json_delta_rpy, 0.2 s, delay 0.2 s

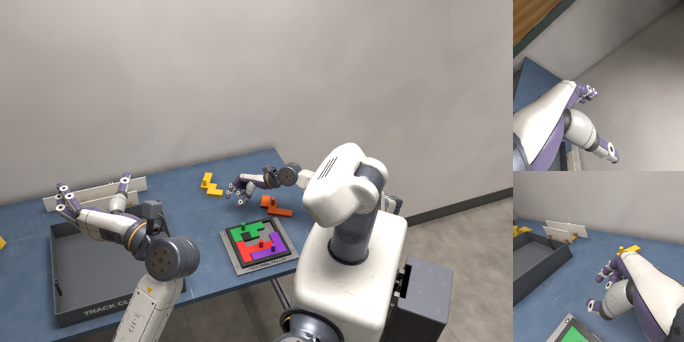R 498 -425 97, 38 63 -68, 88 -48 5, 19, tips 15 23 125, 15 71 125, 6 43 74, -10 40 66, -21 39 60. L 514 145 634, 67 -74 7, -74 -67 1, 96, tips 15 12 123, 21 -106 124, 4 -106 125, -13 -107 122, -28 -104 102. Camera 7 624 1220, 28 -71 -65, -92 -39 3

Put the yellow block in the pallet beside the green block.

{"right": {"position": {"x": 11.5, "y": -8.1, "z": 0.8}, "rotation": {"roll": 0.5, "pitch": -0.3, "yaw": -8.2}, "grip": 0.19}}
